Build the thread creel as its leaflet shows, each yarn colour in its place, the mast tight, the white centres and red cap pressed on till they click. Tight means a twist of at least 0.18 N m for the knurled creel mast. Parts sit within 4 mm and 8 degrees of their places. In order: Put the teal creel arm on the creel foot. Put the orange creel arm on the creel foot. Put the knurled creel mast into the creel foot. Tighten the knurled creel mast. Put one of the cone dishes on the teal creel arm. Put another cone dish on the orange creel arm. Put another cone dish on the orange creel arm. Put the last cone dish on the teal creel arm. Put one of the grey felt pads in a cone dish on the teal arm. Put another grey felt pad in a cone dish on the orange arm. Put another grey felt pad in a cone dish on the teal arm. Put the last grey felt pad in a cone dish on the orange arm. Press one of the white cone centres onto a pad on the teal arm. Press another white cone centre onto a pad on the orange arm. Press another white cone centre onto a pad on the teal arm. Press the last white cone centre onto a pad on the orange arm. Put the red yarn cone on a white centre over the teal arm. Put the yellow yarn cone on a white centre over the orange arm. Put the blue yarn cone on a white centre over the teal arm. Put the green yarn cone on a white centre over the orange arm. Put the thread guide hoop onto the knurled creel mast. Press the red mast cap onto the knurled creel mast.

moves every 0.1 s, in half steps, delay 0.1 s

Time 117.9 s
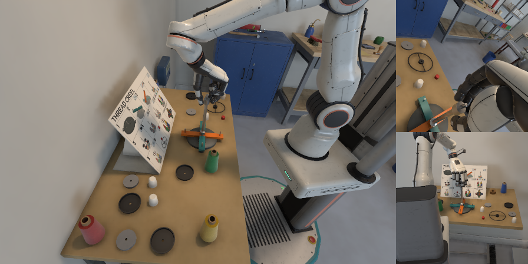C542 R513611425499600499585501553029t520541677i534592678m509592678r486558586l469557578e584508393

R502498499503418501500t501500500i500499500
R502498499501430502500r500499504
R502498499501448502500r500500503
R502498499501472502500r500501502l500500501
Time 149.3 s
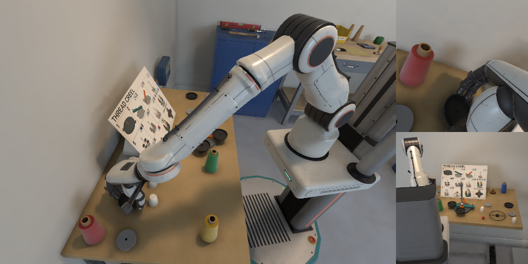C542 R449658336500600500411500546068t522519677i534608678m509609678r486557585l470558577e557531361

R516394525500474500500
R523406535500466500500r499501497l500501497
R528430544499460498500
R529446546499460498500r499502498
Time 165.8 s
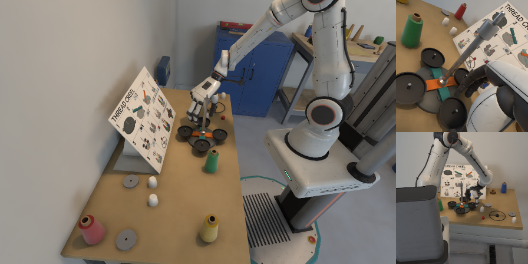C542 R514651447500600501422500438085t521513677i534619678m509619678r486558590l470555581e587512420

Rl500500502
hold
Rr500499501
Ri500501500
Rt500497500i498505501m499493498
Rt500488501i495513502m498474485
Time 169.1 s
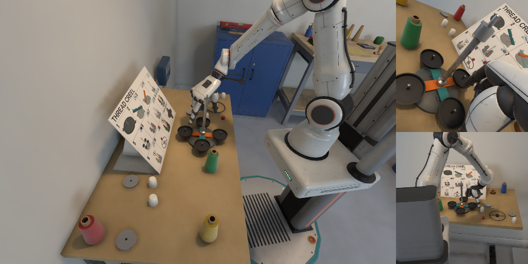C542 R514649447500600500422500438099t522484675i522648676m509562606r486557593l469555585e588512420

R502482532500498500500t500513502i500485502
R503486558t500515501i500484501
R504496582500496500500t500510500i500488500
R505506604500494500500t500508499i500488500
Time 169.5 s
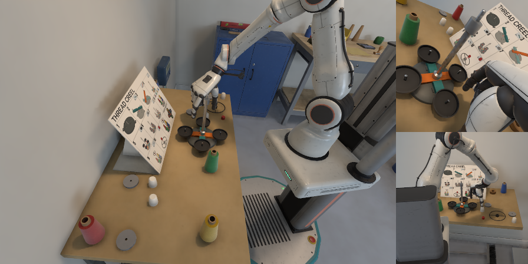C542 R515647457499600500423499437076t522499677i522631678m509562606r486557593l469555585e588513422

R507512618500492500500t499510500i499488500
R512516623501492497500t500511500i500488500
R513518622502492499500t500511500i500488494
R518518622502494499500t500510500i500488487
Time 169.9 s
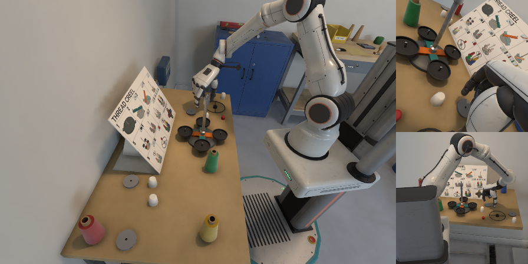C542 R516650483500600499427499432056t521511677i522616678m509562606r486557593l469555585e584523438

R522518622502496499500t500508498i501488480
R527516618t500509492i500497491
R531516613504498498500t501510483i501497492
R533520597t501508484
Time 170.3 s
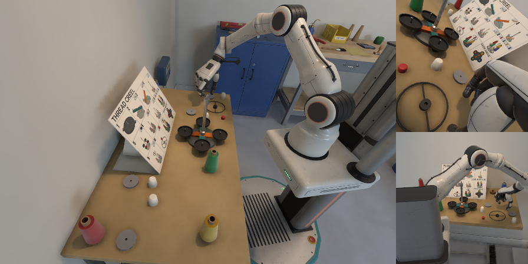C542 R522654509500600498429499430037t522524672i522603661m509562606r486557593l469555585e583539454

R529524575t500504489
R520528548503502501500t500503494i500501500
R508526523t499502501i500498500m500500498r500500499l501500499
R501516506t501500499i500499500m500500499r500500501l501500500
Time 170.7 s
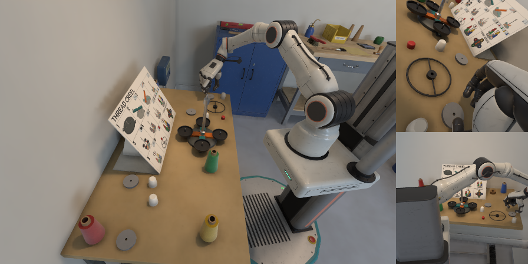C542 R527659523500600499429499430029t522531657i523601656m509562606r486557593l469555585e585553464

Rt501500500i500498499r500500501
Rt501501497i500501500m500500501
hold
R501498497
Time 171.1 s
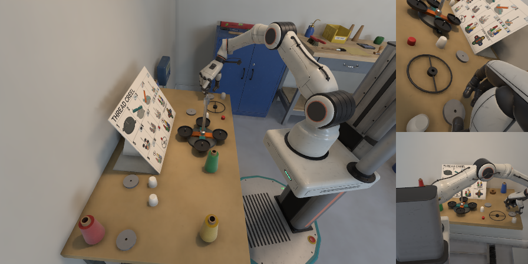C542 R527661524500600499429499430027t523532656i523600656m509562605r486557594l470555585e585555464

hold
R501506497t498495508i498506508
R501522497t495495508
R501532497t498496506
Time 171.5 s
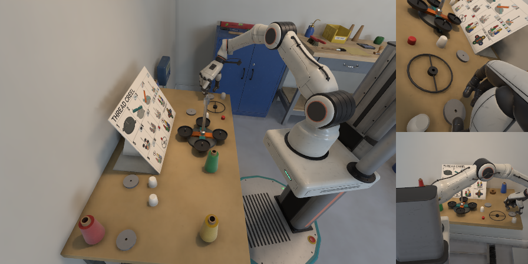C542 R527662524500600500429500430032t522530660i522604662m509562605r486557594l470555585e585554464

R499532498
R500520500t501500500
hold
Ri500499501
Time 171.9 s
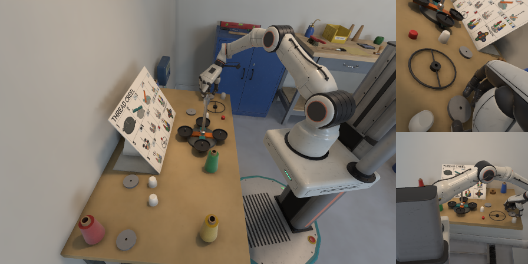C542 R527667524500600500429499430034t521528662i522606664m509562605r486557594l470555585e584558466

Rt501498501
hold
Rt502503494i501497495
Rt501504499i500496499m500500499r500500499l500501499
Rt501507499i501493499m500500495r500500496l500500497
Rt501508500i501492500l501500496
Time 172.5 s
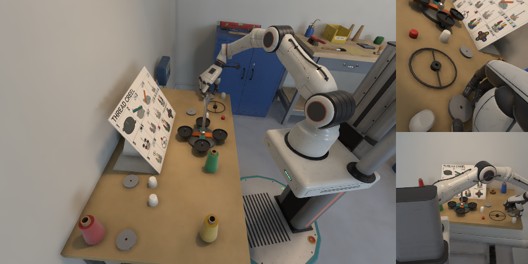C542 R527668524499600499429499430031t522530659i522603661m509562605r486557594l470555585e584558466

Rt500506499i501494499m500500495r500500496l501501496
Rt500502499i500498499m501500496r500500496l501501496
R501498497m501500496r500500496
R501494497r499501497l500501498
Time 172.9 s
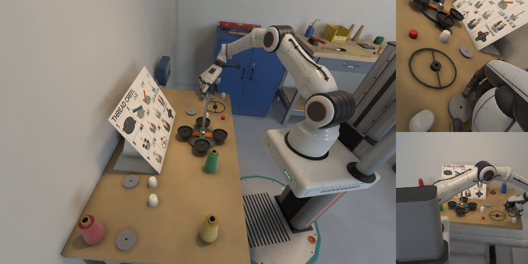C542 R527668524499600499429499430030t522531661i522602663m509562599r486557588l470556579e584558466

R501484497t500503499i500497499r499502498
R501472497
R498466487502498499500
R492464469502496499500
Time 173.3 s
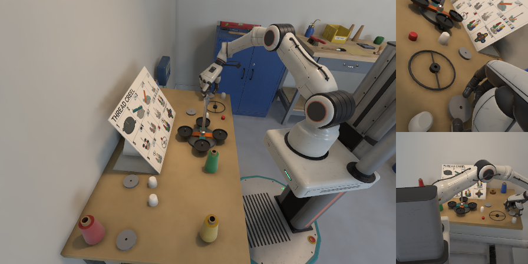C542 R527666524500600500429499430030t522530660i522603662m509562596r486558585l470557577e585556465

R483468441500494500500
R480470415498492501500
R477474396499492498500
R477476385499494498500
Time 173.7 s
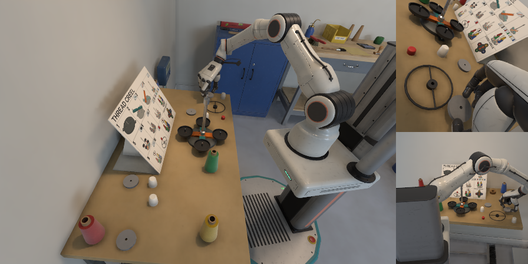C542 R524658512499600500432500427030t522530660i522603662m510562596r486559585l470557577e584544458

R479478380498496501500
R483480380
R485480379
R485480379497498499500
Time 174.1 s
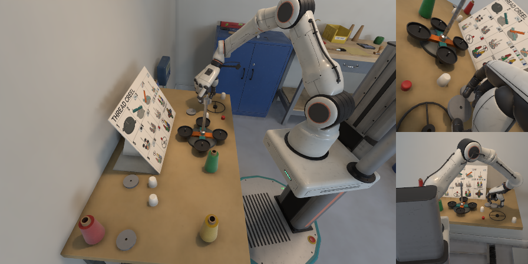C542 R520654490500600501434501425030t522530660i522603662m510562596r486559585l470557577e583528443

R486478381
R488478386496496502500
R489484397496496502500
R490492414
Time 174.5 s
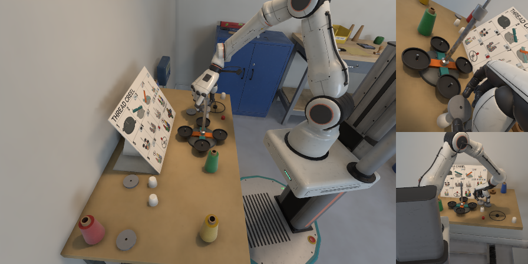C542 R516649461500600501435501424030t522530660i522603662m510562596r486559585l470557577e584517429

R492504437
R496516464498498501500
R499516485
R502508495
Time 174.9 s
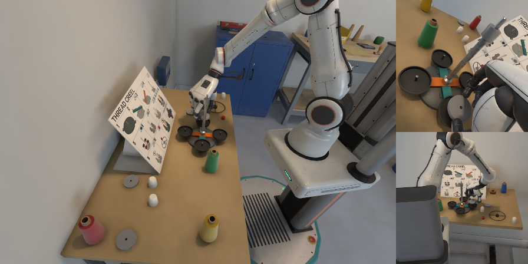C542 R514650447500600501436501423030t522530660i522603662m510562596r486559585l470557577e584514422

hold
R500498500498500501500
hold
hold
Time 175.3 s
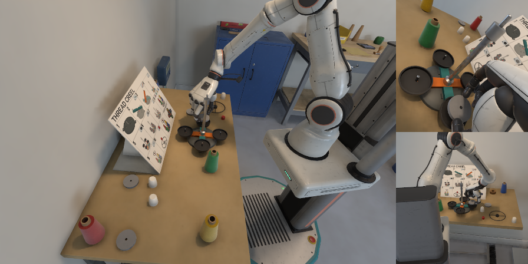C542 R514651447500600500437500423030t522530660i522603662m510562596r486559585l470557577e584515423

R502502499
R500506500497500499500
R501508502
R501508502
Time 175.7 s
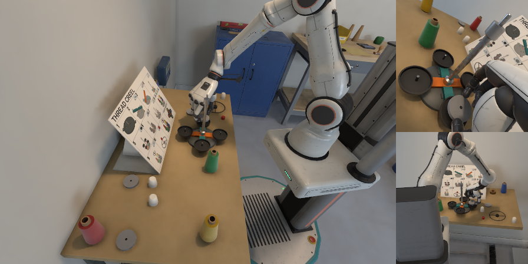C542 R514652447500600499437499423030t522530660i522603662m510562596r486559585l470557577e583515424

R500508500
R501508497
R501508497
R502508499
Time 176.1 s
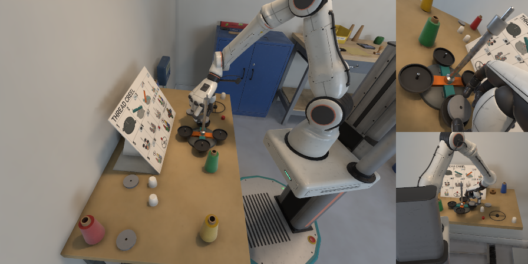C542 R514654447500600498437499423030t522530660i522603662m510562596r486559585l470557577e582517425

R502508499
R502506499
R502504499
hold
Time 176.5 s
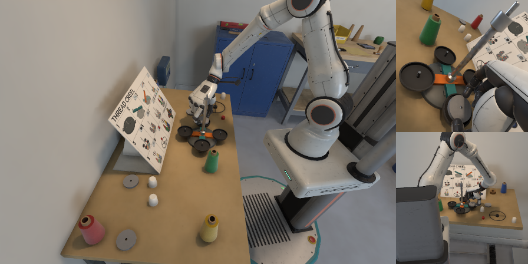C542 R514656447500600498437499423030t522530660i522603662m510562596r486559585l470557577e581517426

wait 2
Rt500502500i500499500
Rt500501500i500499500
Rt499499502i500501502
Rt498499503i499501503
